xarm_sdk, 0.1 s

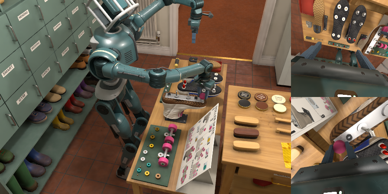R 570 -71 215, 0 0 -100, -91 42 0, 36. L 472 223 435, 0 0 -100, 0 -100 0, 110. Base. Camera 624 -1265 1257, -24 71 -66, 96 27 -7
right.set_servo_cartesian([569.6, -70.7, 215.0, -179.9, 0.0, -114.7])
right.set_gripper_position(280)
left.set_servo_cartesian([472.5, 222.5, 434.5, -180.0, 0.0, 0.0])
left.set_gripper_position(850)
base.move(0.0, 0.0, 0.0)

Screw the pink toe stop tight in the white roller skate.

right.set_servo_cartesian([569.6, -70.7, 215.0, -179.9, 0.0, -110.7])
right.set_gripper_position(396)
